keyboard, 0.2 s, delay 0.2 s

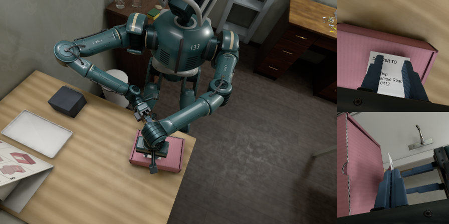R 25 704 307, 55 13 -83, -3 -98 -18, 0. L 14 699 199, 0 100 -2, -99 0 17, 30. Base. Camera 1632, 10 86 50, 99 -12 0

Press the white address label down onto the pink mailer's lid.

R> f13 w1 x1 L> d1 f6 w3
